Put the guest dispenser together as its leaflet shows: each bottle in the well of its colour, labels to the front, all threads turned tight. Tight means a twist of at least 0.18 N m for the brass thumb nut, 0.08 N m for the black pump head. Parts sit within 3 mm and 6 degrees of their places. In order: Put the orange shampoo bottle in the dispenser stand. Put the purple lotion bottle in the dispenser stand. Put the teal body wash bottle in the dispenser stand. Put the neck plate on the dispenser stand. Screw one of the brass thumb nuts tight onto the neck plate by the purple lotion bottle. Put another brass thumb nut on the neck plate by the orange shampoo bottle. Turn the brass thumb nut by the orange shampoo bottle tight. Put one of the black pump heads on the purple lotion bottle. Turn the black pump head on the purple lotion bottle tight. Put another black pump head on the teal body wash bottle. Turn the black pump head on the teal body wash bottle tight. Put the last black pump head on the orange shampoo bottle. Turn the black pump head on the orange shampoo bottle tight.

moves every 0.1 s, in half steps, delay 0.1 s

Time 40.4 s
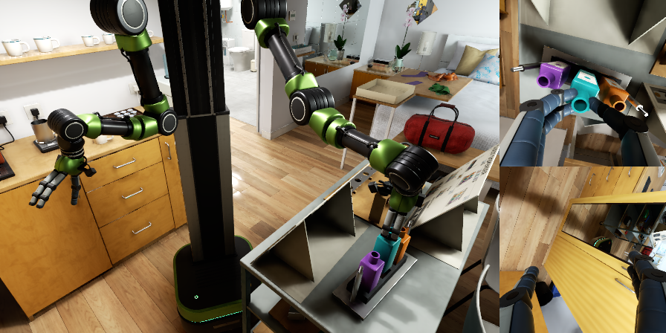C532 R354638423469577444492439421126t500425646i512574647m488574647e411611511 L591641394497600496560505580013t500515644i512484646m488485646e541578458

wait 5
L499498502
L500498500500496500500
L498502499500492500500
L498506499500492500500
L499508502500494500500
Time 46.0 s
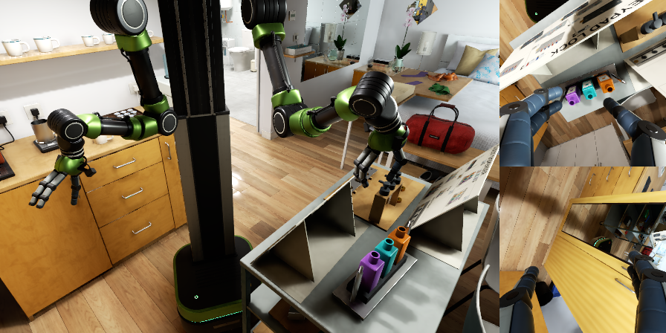C532 R354638423469577444492439421126t500425646i512574647m488574647e411611511 L575607414500600499599500511060t500539646i512462646m488462647e527600480

L392506648502582501500
L399526639504582502500
L409542624504580502500
L426562601502576501500
L442576580501570503500
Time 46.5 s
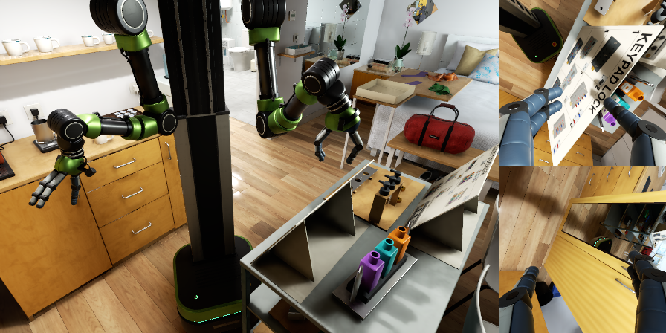C532 R353638423469577444492439421126t500425646i512574647m488574647e411611510 L556610441500600500591500458060t500539646i512462646m488462647e513612510

L462582555501558503500
L476578532501546503500
L488556518499528502500
hold
hold
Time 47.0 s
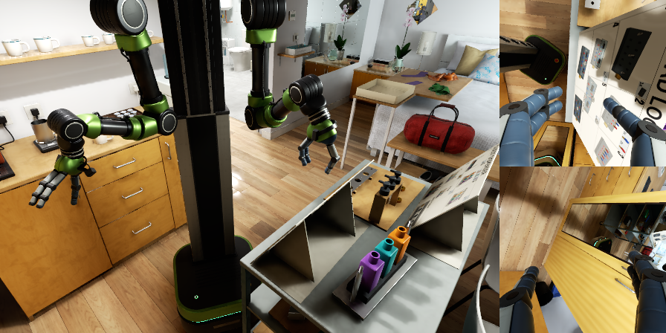C532 R353638423469577444492439421126t500425646i512574647m488574647e411611510 L549624449499600501571501430060t500539646i512462646m488462647e505613528

hold
L499500502500502500500
L499500502
hold
hold
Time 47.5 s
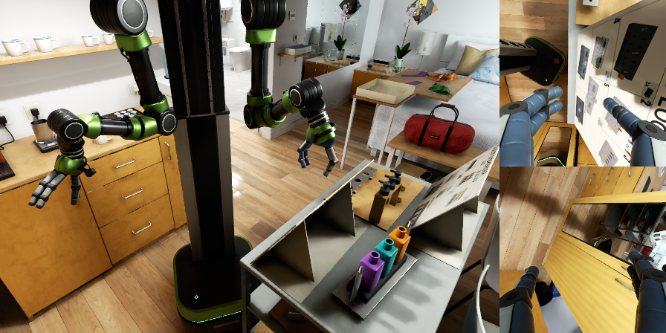C532 R353638423469577444492439421126t500425646i512574647m488574647e411611510 L549625449499600501570501429060t500539646i512462646m488462647e505613528

B497505500
B493513500
B487522500
B482531500
B478539500
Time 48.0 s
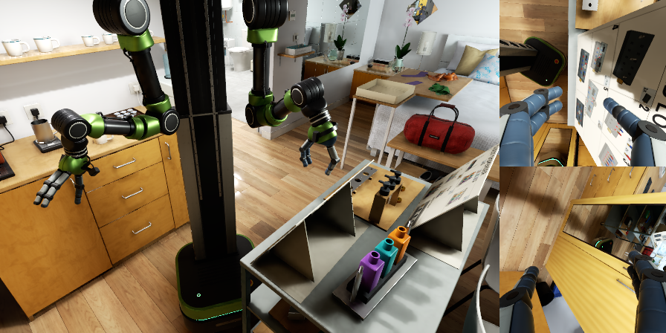C532 R358639427469577444492440421126t500425646i512574647m488574647e418611518 L553625454500600501570501428060t500539646i512462646m488462647e512613536

B475546499
B471551499
B468555500
B467557500
B467558500
